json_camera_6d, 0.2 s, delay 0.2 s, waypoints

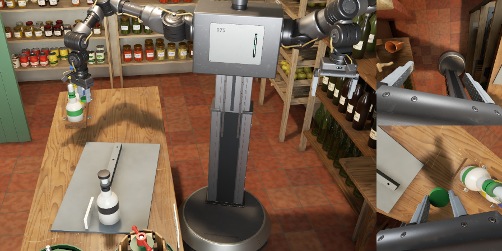R -492 -131 1962, 0 83 55, -79 -34 51, 42. L 489 -110 1405, -1 83 55, -99 -9 12, 110. Base. Camera 1187, 1 -83 -55
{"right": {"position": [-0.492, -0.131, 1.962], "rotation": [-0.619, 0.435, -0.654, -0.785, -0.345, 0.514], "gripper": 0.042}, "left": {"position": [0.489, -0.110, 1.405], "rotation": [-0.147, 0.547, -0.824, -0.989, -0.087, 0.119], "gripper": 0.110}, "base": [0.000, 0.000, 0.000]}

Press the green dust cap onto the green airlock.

{"right": {"position": [-0.534, -0.206, 1.964], "rotation": [-0.631, 0.427, -0.648, -0.776, -0.358, 0.519], "gripper": 0.029}, "left": {"position": [0.489, -0.110, 1.405], "rotation": [-0.147, 0.547, -0.824, -0.989, -0.087, 0.119], "gripper": 0.110}, "base": [0.000, 0.000, 0.001]}
